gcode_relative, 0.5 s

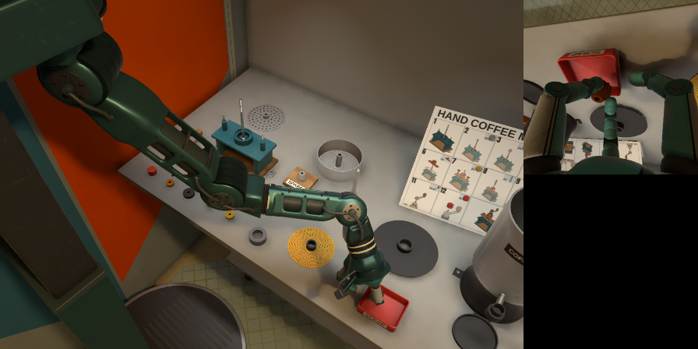R 353 -468 818, 13 -16 -98, 53 84 -7, 36, tips 0 -20 151, 31 18 150, -20 12 152. Base. Camera -157 -611 1774, 48 45 -75, 67 -74 -2

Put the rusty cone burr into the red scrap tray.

G91 G1 X-2.8 Y-1.4 Z-25.9 A-0.3 B-0.1 C-1.2 S21.3
